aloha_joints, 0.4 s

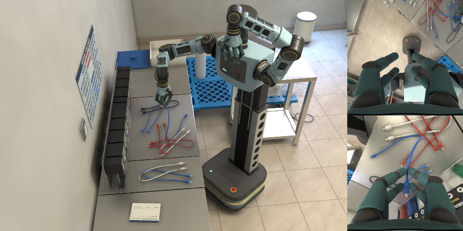R joints 67 50 -64 107 77 -103 50, 461 -218 1093, 0 -3 -100, 100 5 0, 1, tips 19 -4 132, 19 13 132, -19 16 131, -19 -9 131. L joints 168 30 -118 83 -28 115 -39, 316 155 1501, 0 0 -100, 0 -100 0, 26, tips 19 21 131, 19 -21 131, -19 -21 131, -19 21 131. Torso joints 839. Base. Camera 1325 1016 2325, -45 -60 -67, -77 64 -6
[2.930, 0.526, -2.060, 1.456, -0.481, 2.014, -0.683, 0.23, 0.019, 0.021, 0.131, 0.019, -0.021, 0.131, -0.019, -0.021, 0.131, -0.019, 0.021, 0.131, 1.164, 0.878, -1.122, 1.872, 1.336, -1.791, 0.864, 0.01, 0.019, -0.004, 0.132, 0.019, 0.013, 0.132, -0.019, 0.016, 0.131, -0.019, -0.009, 0.131, 0.839, 0.000, 0.000, 0.000]

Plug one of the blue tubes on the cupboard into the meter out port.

[2.932, 0.526, -2.059, 1.456, -0.479, 2.015, -0.682, 0.23, 0.019, 0.021, 0.132, 0.019, -0.021, 0.131, -0.019, -0.021, 0.131, -0.019, 0.021, 0.131, 1.574, 0.737, -1.348, 1.729, 1.392, -1.848, 0.275, 0.00, 0.018, 0.011, 0.124, 0.019, -0.010, 0.121, -0.019, -0.006, 0.122, -0.019, 0.010, 0.121, 0.839, 0.000, 0.000, 0.000]
